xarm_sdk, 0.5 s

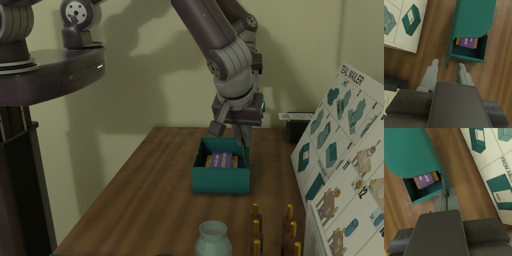R 556 -130 953, 12 51 -85, 97 -23 0, 6. L 557 157 981, 4 -52 -85, -100 -4 -2, 40. Base. Camera 565 -874 1225, -16 94 -31, 99 15 -4
right.set_servo_cartesian([556.5, -130.2, 952.6, 180.0, -31.9, 76.5])
right.set_gripper_position(54)
left.set_servo_cartesian([557.5, 157.4, 980.7, -178.5, -31.7, -88.2])
left.set_gripper_position(362)
base.move(0.0, 0.0, 0.0)

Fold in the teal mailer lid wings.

right.set_servo_cartesian([556.8, -130.8, 952.5, 180.0, -32.1, 76.5])
right.set_gripper_position(0)
left.set_servo_cartesian([556.1, 138.2, 954.9, -177.9, -31.6, -89.5])
base.move(0.2, 0.0, 0.0)
